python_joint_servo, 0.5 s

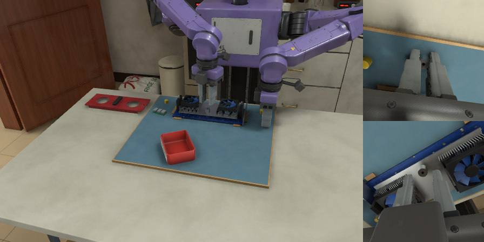R joints 136 12 48 99 -23 -75 98, 468 -38 83, 0 0 -100, -33 -94 0, 27. L joints 118 43 59 109 -48 -87 -6, 473 163 28, 0 0 -100, 100 0 0, 14. Torso joints 633. Base. Camera 1385 177 610, -79 -27 -54, -29 95 -5
right.servo_j([2.375, 0.215, 0.844, 1.719, -0.403, -1.308, 1.709])
right.gripper.move(0.027)
left.servo_j([2.067, 0.744, 1.022, 1.907, -0.843, -1.517, -0.107])
left.gripper.move(0.014)
torso.move(0.633)
base.move(0.000, 0.000, 0.000)

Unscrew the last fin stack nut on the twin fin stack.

right.servo_j([2.438, 0.131, 0.742, 1.715, -0.298, -1.218, 2.007])
left.servo_j([2.067, 0.744, 1.022, 1.907, -0.844, -1.516, -0.108])
left.gripper.move(0.027)
